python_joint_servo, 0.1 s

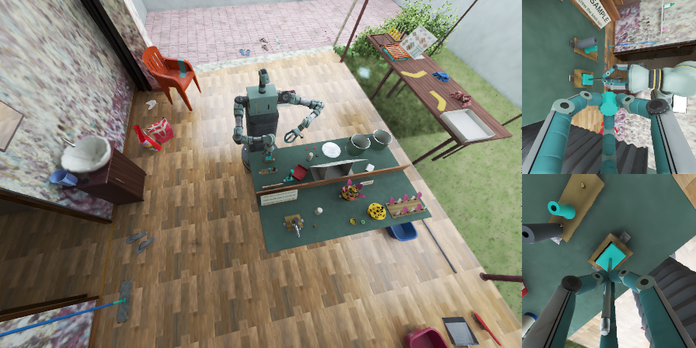R joints 77 15 -79 96 -143 119 28, 481 -10 121, 1 2 -100, -98 -18 -2, 2, tips 0 -9 147, 8 4 146, -8 4 147. L joints 42 75 -50 131 -88 35 -15, 426 171 225, 39 -82 -42, 48 -21 85, 24, tips 0 19 146, 17 -9 146, -19 -11 145. Torso joints 373. Base. Camera 1392 -296 1570, -44 10 -89, 19 98 2
right.servo_j([1.352, 0.263, -1.386, 1.677, -2.489, 2.085, 0.487])
right.gripper.move(0.002)
right.move_thumb(0.000, -0.009, 0.147)
right.move_index(0.008, 0.004, 0.146)
right.move_middle(-0.008, 0.004, 0.147)
left.servo_j([0.734, 1.301, -0.872, 2.281, -1.534, 0.604, -0.268])
left.gripper.move(0.024)
left.move_thumb(0.000, 0.019, 0.146)
left.move_index(0.017, -0.009, 0.146)
left.move_middle(-0.019, -0.011, 0.145)
torso.move(0.373)
base.move(0.000, 0.000, 0.000)

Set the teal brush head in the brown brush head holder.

right.servo_j([1.353, 0.262, -1.386, 1.671, -2.488, 2.083, 0.483])
right.gripper.move(0.000)
right.move_thumb(-0.002, 0.005, 0.139)
right.move_index(-0.006, -0.004, 0.137)
right.move_middle(0.009, -0.008, 0.135)
left.servo_j([0.733, 1.302, -0.871, 2.283, -1.533, 0.602, -0.268])
left.gripper.move(0.021)
left.move_thumb(-0.002, -0.012, 0.127)
left.move_index(-0.019, 0.012, 0.114)
left.move_middle(0.018, 0.011, 0.114)
